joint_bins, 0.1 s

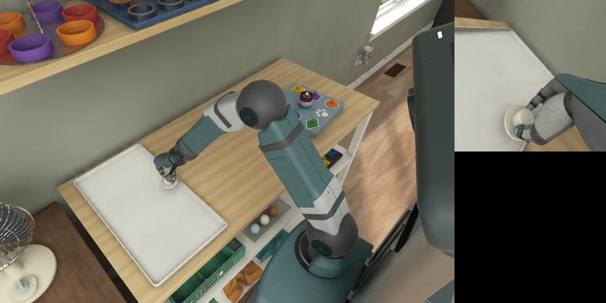R joints -2 32 112 -1 0, 624 34 56, 1 0 -100, 100 3 1, 16, tips 15 24 124, 15 65 126, 7 44 68. Torso joints 619. Base. Camera 16 422 898, 45 -53 -72, -78 -63 -2

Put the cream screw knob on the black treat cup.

136 123 132 129 128 3 128 128 128 128 128 128 128 128 126 128 128 128 128
